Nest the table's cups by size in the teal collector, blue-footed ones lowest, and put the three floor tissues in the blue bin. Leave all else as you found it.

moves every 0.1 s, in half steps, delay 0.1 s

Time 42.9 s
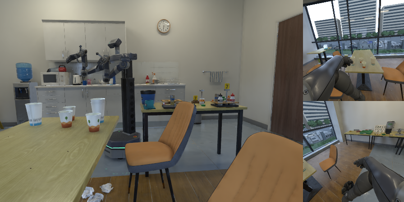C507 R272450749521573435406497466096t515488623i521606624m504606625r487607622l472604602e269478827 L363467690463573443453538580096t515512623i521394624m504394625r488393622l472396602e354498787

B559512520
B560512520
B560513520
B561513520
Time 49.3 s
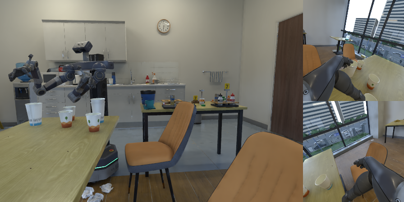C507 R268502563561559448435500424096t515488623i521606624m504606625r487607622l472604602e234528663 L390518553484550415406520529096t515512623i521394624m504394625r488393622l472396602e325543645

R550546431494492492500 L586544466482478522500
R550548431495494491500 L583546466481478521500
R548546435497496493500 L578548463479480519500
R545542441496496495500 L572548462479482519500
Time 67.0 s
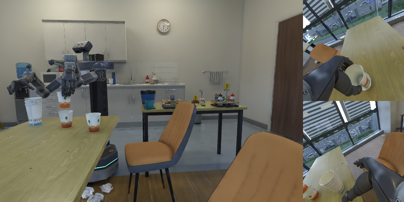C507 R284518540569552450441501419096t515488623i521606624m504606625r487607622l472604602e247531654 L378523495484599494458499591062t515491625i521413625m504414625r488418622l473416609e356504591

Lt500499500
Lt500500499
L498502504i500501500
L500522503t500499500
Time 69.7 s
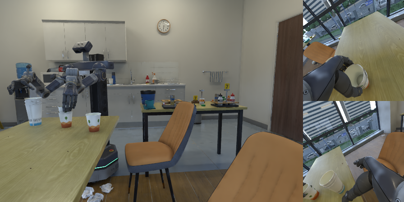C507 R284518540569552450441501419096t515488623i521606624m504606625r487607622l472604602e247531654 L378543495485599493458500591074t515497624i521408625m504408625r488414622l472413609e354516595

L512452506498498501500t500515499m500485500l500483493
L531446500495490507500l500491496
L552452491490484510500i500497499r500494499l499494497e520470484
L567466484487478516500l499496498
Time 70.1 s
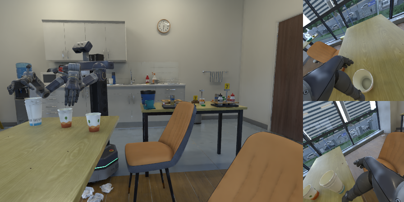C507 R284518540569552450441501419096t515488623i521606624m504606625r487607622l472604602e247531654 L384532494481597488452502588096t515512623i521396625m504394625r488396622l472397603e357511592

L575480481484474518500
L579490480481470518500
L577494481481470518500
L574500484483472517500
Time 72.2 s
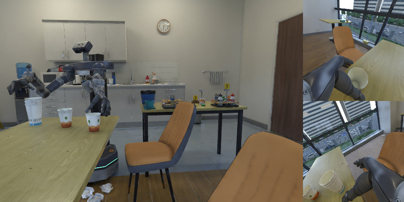C507 R284518540569552450441501419096t515488623i521606624m504606625r487607622l472604602e247531654 L426548475470573439410500545096t515512623i521396625m504394625r488393621l472396602e383514590

L493512495
L497502503
hold
hold
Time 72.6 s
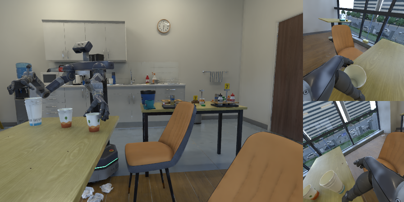C507 R284518540569552450441501419096t515488623i521606624m504606625r487607622l472604602e247531654 L425551474470573439410500544096t515512623i521396625m504394625r488393621l472396602e385514590

hold
hold
L499496506
L499494506
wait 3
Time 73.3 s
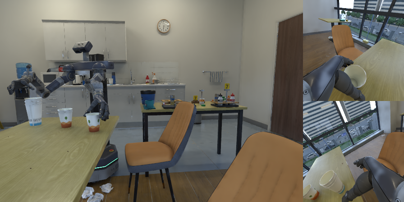C507 R284518540569552450441501419096t515488623i521606624m504606625r487607622l472604602e247531654 L425550474470573439410500544096t515512623i521396625m504394625r488393621l472396602e385514590

L498498504t500492502i500508501m500508500r500509500l500506503
Lt500489501i500512500m500512500r500512500l501509505
L499498506t500487501i500510500m500512500r500512500
Lt500489500i500505498m500512500r500512500l500506503
Li500502499m500505500r500505500l500505502
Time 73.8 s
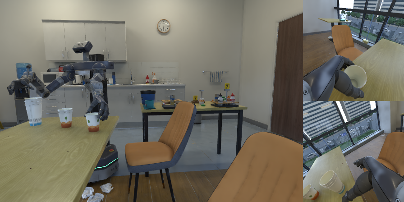C507 R284518540569552450441501419096t515488623i521606624m504606625r487607622l472604602e247531654 L425550474470573439410500544075t515498625i521409626m504407625r488407622l472405607e385514590

Lt500496500i500501500r500506500l500506502
Lt500498500i500503500m500503500l500502501
Lt500498500i500502500m500501500r500505500l500505501
Lt500493500i500504500m500502500
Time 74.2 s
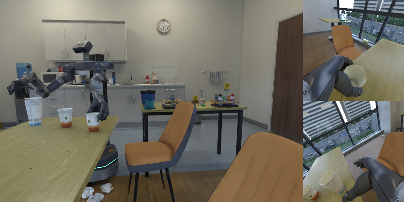C507 R284518540569552450441501419096t515488623i521606624m504606625r487607622l472604602e247531654 L425551474470573439410500544070t515495625i521410625m504411625r488413621l472409609e385514590

L498494504t500491500i500504500m500501500
L498472504t501491500i500506500m500503500l500502500
L497446505t501492500i500507500r500502500l500502500
L485418510t501492500m500504500r500503500l500502500
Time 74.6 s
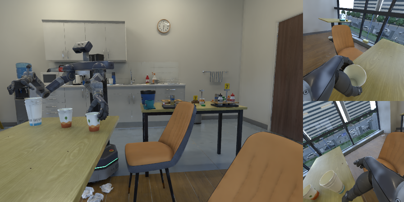C507 R284518540569552450441501419096t515488623i521606624m504606625r487607622l472604602e247531654 L425547474470573438410500544066t515492624i521411625m504412625r488416622l472414609e383513590

L469404515500502500500l500502500
L448408522500504500500e438480499
L429422529500504500500t500494500i500505501m500502500
L416436532500506500500t500496500i500504501m500501500
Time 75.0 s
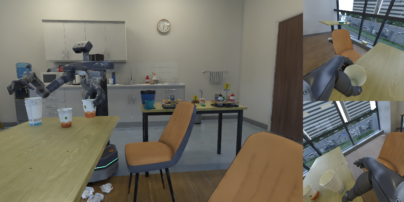C507 R284518540569552450441501419096t515488623i521606624m504606625r487607622l472604602e247531654 L416528477468573439411500546063t515492624i521413625m504414626r488418622l472417609e370509589

L411444536500506500500t500497500i500503500
L406460543500508500500t500498500i500502500
L404476547500508500500t501496500i500503500
L404496550500508500500t501497500i500502500e424524536
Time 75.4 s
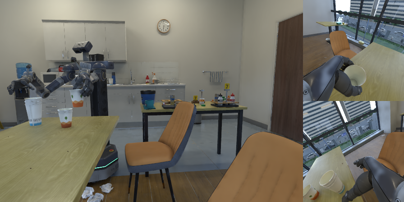C507 R284518540569552450441501419096t515488623i521606624m504606625r487607622l472604602e247531654 L394517487465572440414500551064t515492624i521413625m504414626r488418622l472417609e353512594

L411508549500508500500t501498500
L430516541500508500500i500501500
L454512529t500499500
L479508515m500499500
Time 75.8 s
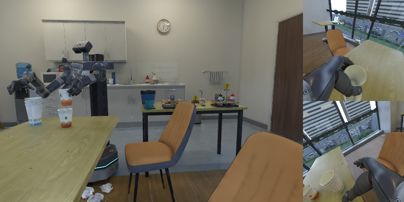C507 R284518540569552450441501419096t515488623i521606624m504606625r487607622l472604602e247531654 L378520495462572442416501555064t515492624i521413625m504414626r488418622l472417609e341518602

Lt499500500
hold
hold
Lt501497500m500501500
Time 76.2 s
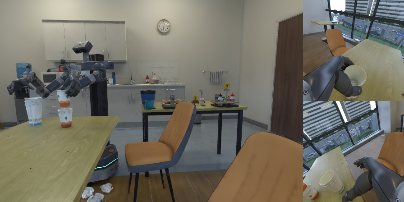C507 R284518540569552450441501419096t515488623i521606624m504606625r487607622l472604602e247531654 L378520496462572442416500555065t515493624i521413625m504413626r488418622l472417609e340518602

Lt501496500i500502500
Lt501495500
Li500503500m500502499r500501500l500501500
L498500501t500497500
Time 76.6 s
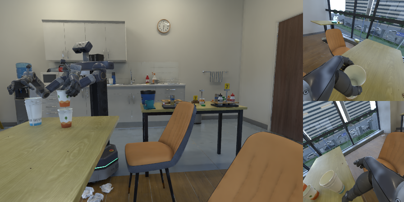C507 R284518540569552450441501419096t515488623i521606624m504606625r487607622l472604602e247531654 L378520495462572442416500555063t515492624i521413625m504414625r488418622l472417609e341518602

Lt500498500m500501500
L500498503r500501500
Lt500499500i499502500
L500508503
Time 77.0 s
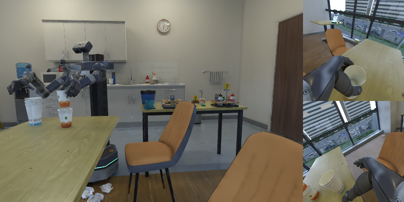C507 R284518540569552450441501419096t515488623i521606624m504606625r487607622l472604602e247531654 L377521495462572442416500555063t515492624i521414625m504415625r488419622l472418609e341518602

L501526502i500501500
L501544502500502500500
L503556503
L501554504
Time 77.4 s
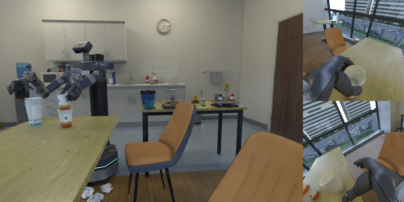C507 R284518540569552450441501419096t515488623i521606624m504606625r487607622l472604602e247531654 L378531495462572443417500556063t515492624i521414625m504415625r488420622l472418609e341524604

L500542503502500499500
L500526503
L501512502
hold
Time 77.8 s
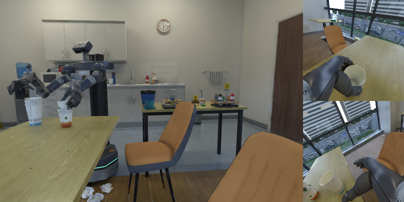C507 R284518540569552450441501419096t515488623i521606624m504606625r487607622l472604602e247531654 L378537495462573443417500556063t515492624i521414625m504415625r488420622l472418609e342527606

hold
L500496503t500499500
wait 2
L500496503t500499500i500501500
Lt500501500i500499500m500499500r500499500l500499500
Lt500502500i500497500m500497500r500497500l500497500
Lt500504500i500496500m500496500r500496500
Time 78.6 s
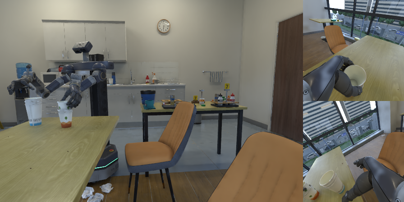C507 R284518540569552450441501419096t515488623i521606624m504606625r487607622l472604602e247531654 L378536495462573443417500556066t515494624i521412625m504413625r488418622l472416609e342527605

Lt500505500i500495500m500495500r500495500l500495500
L501494504t500511500i500489500m500489500r500485500l500486496
L506482511t500516499i500487500m500483500r500477500l500483493
L511468520498500501500l500488495e493486498
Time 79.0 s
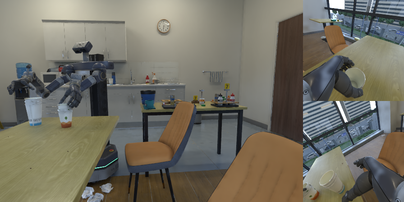C507 R284518540569552450441501419096t515488623i521606624m504606625r487607622l472604602e247531654 L378535496462573443417500556089t515505624i521400625m504402626r488403622l472403606e342526605

L518460529495500504500i500494499l500493496
L520466535491498505500
L520496531485498510500
L514530524477496513500
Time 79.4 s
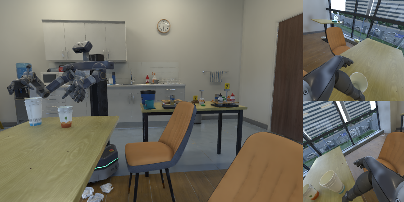C507 R284518540569552450441501419096t515488623i521606624m504606625r487607622l472604602e247531654 L383530503459565436416500554096t515512623i521394624m504394625r488393622l472396602e340527608

L512548518476494514500
L510550515477496513500
L504536512483498511500
L499520511489500509500
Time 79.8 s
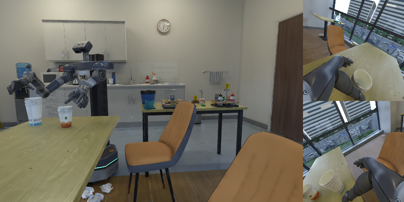C507 R284518540569552450441501419096t515488623i521606624m504606625r487607622l472604602e247531654 L384539505456552427415501552096t515512623i521394624m504394625r488393622l472396602e340539616

hold
L500502503
hold
hold
L492512491
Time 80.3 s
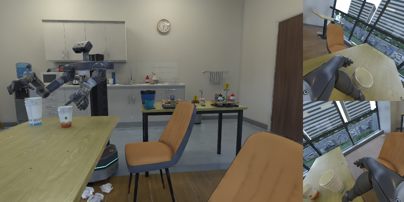C507 R284518540569552450441501419096t515488623i521606624m504606625r487607622l472604602e247531654 L384540505455550426415500552096t515512623i521394624m504394625r488393622l472396602e341540617

L482528478
L478538469
L476540468501500502500
L480536472
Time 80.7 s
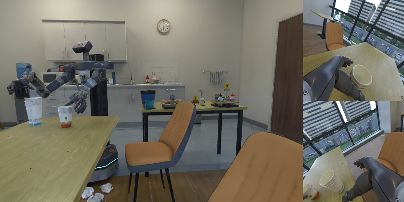C507 R284518540569552450441501419096t515488623i521606624m504606625r487607622l472604602e247531654 L380546500454550426415500553096t515512623i521394624m504394625r488393622l472396602e341540616

L485526479
L491514489
hold
hold
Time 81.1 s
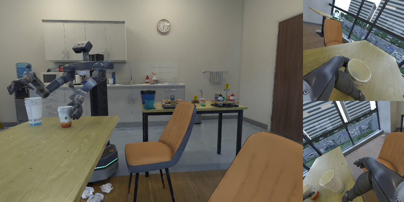C507 R284518540569552450441501419096t515488623i521606624m504606625r487607622l472604602e247531654 L377552495454550426415499553096t515512623i521394624m504394625r488393622l472396602e342540616

hold
R517508489500508500500 L500498503t500488501i500508501m500508500r500509500l500506503
R537516473500516500500 L500500503t500484501i500511501m500512500r500512500l500508505
R560526457500524500500 Li500514501m500511500r500512500
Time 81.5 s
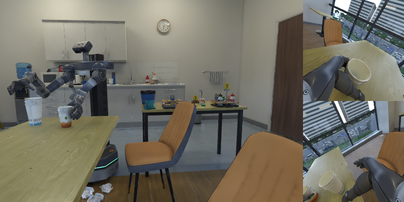C507 R288520537566552446436501423096t515488623i521606624m504606625r487607622l472604602e250531652 L377552496454550426415499553086t515502625i521402625m504401625r488401622l472401605e342540616

R572534447497530500500 Lt500490500i500512500m500512500r500511500l500506503
R579540451489530493500 Li500505500m500505500r500505500l501509503
R577542461481526487500e576516482 Li500504500m500505500r500505500
R566540477478520482500e560524498 Lt500497500i499500500m500499500r500506500l500507502
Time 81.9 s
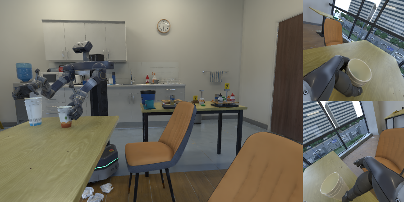C507 R306529525555542428421500439096t515488623i521606624m504606625r487607622l472604602e266533646 L377552495454550427415499553067t515493624i521411626m504411626r488411622l473411609e342540616

R551532493475512482500e549534509 Lt500493500i500503500m500501500
R534524501479506484500 Lt500490500i500505500m500501500l500502500
R520516502486502489500
R508506504491500495500 Li500506500m500502500l500501500
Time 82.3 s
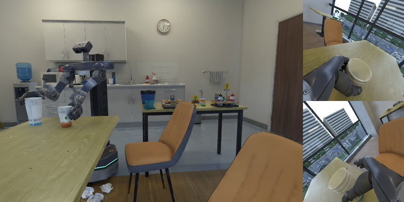C507 R312533524556527422419500442096t515488623i521606624m504606625r487607622l472604602e274539648 L377552495454550427415499553065t515491625i521412625m504411626r488415622l473414609e342540616

L500494503
L500478503
L500458503r500502500e488478489
L498444501e486470486
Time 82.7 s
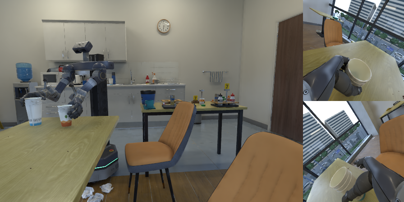C507 R313533524556526421419500442096t515488623i521606624m504606625r487607622l472604602e275540649 L377548495454550426415499553065t514491625i521412625m504412626r488415622l472415609e341538615

L498440501e489472483
L501456502499502498500e497482487
R500498503 L506476501499504498500
L504488499497502500500
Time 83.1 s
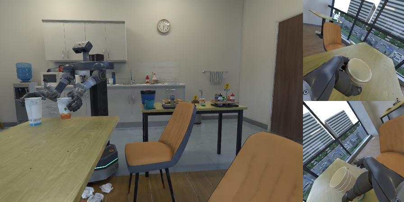C507 R312533524556526421419500442096t515488623i521606624m504606625r487607622l472604602e275539649 L378539495453550427416500554065t515492625i521412625m504412626r488415622l472415609e340534612

L501496502
hold
hold
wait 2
R511510486 Lt502491499
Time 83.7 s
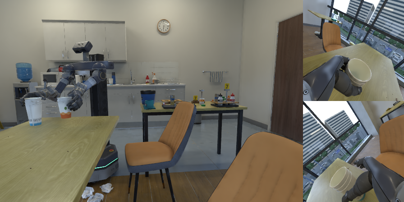C507 R313533524556526421419500442096t515488623i521606624m504606625r487607622l472604602e275539649 L378538495453549427416500554065t515492625i521412625m504412626r488415622l472415609e340534612

R523520468
R532528456502502499500
R532530454 Lt500493500i500504500
R531526459 Lt500495500i500503500m500500499r500501500
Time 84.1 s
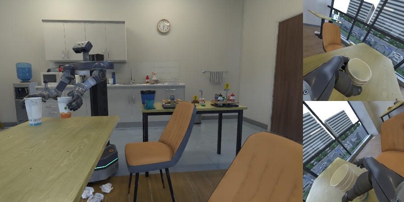C507 R318539516556526421418500442096t515488623i521606624m504606625r487607622l472604602e285532643 L378538495453549427416500554064t516491624i521412625m504412626r488415622l472415609e340534612

R525520470 Lt499496500i500502500
R513510487 Lt499497500
hold
hold
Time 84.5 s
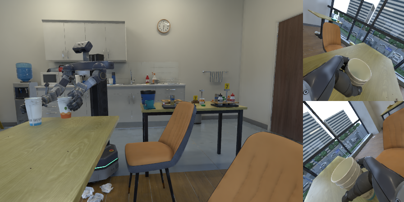C507 R323543510556526421418500442096t515488623i521606624m504606625r487607622l472604602e292524639 L378538495453549427416500554066t515492624i521412625m504411625r488415622l472415609e340534612

Li500503500
R498496504 Lt500496500
hold
Rt500508501i500492501m500492500r500492500l500494503 L503494513
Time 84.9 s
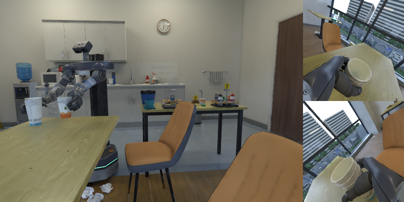C507 R322543510556526421418501443096t515488623i521606624m504606625r487607622l472604602e292523639 L378538495453549427416500554065t515492624i521412625m504411625r488415622l472415609e340534612

R498498504t500512501i500488501m500488500r500488500l500491505 L510488531500496500500
Rt500508501i500488501m500488500r500488500 L516482551500494500500
R499498506t500505500i500496500m500495500r500495500l501494503 L522476572500492500500
Rm499500500r500496500 L526472587502490499500
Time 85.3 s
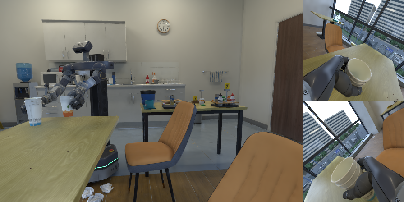C507 R322543510556526421418500443081t515498624i521594626m504594625r488595622l472596607e293523639 L381536503456549425414500551065t515492624i521412625m504411625r488415622l472415609e337537617

Rt500506501i500498500m500501500r500495500l500496502 L526470592503490500500
Rt500510501i500496500m500499500l500497501 L523472595501490502500t500497500e479512538
L521474596500492500500e480514539
Ri500495501m500498500r500499500 L519476593500494500500
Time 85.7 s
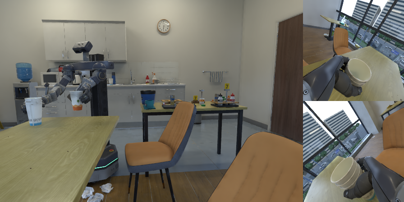C507 R322543510556526421418500443077t515501625i521593625m504594625r488591622l472591608e293523639 L386530523462550422410500544066t515492624i521412625m504411625r488415622l472415609e333541626

Ri500494501m500498500l500499500 L516480590500494500500
R498484504r500498500 L512484578500494500500
R498462504 L508486558
R498442504 L505492535
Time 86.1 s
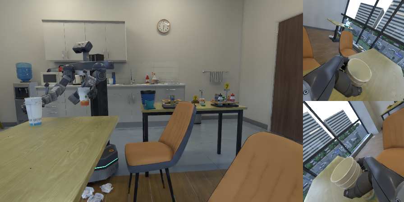C507 R322541510556526421418500443077t515502625i521593626m504593625r487591622l472590609e292523639 L390526540466550420408500540066t515492624i521412625m504411625r488415622l472415609e331544633

R499430506 L503496516
R515432516498496501500 L499498506
R541444531498488501500e487514506
R551460538500484500500e488518507 L498498501500498500500
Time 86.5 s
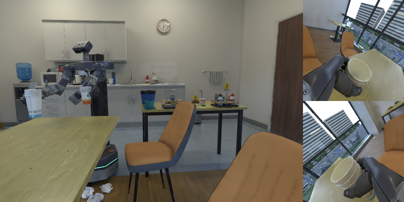C507 R325527512557526422419500441077t515502625i521593626m504593625r487591622l472590609e289525640 L390526543465550420408500540066t515492624i521412625m504411625r488415622l472415609e331544633

R545474533500484500500e489514506
R528484521498488501500 L497498503500500500500
R509492511
R501498504 L500498503
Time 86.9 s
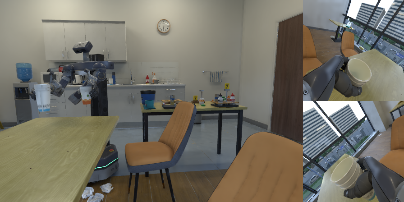C507 R334522518564526428426499433077t515502625i521593626m504593625r487591622l472590609e288528641 L390526543466550420408500539066t515492624i521412625m504411625r488415622l472415609e331544633

R500498503
hold
hold
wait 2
R497496503
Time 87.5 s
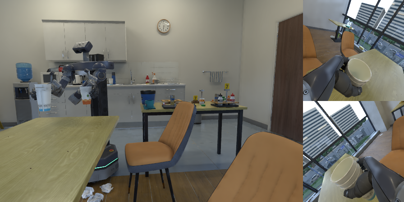C507 R334522518565526428426499433077t515502625i521593626m504593625r487591622l472590609e288528641 L390526543466550420408500539066t515492624i521412625m504411625r488415622l472415609e331544633

hold
R498498504
hold
hold
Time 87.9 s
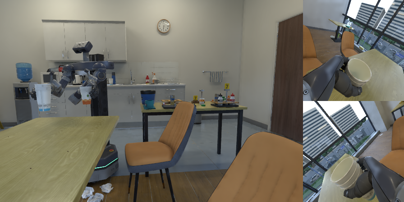C507 R334522518565526428426499433077t515502625i521593626m504593625r487591622l472590609e288528641 L390526543466550420408500539066t515492624i521412625m504411625r488415622l472415609e331544633

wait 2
B500500501
B500500504
B499500507
B499500509
B499500511
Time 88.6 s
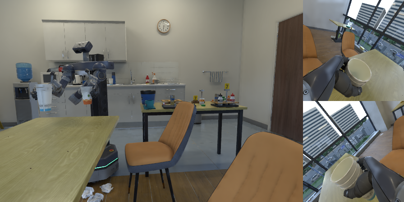C507 R337522518566526429427499432077t515502625i521593626m504593625r487591622l472590609e289528640 L393526544467550420407500538066t515492624i521412625m504411625r488415622l472415609e332544633

B499500513
B499499514
B499499515
B498500516
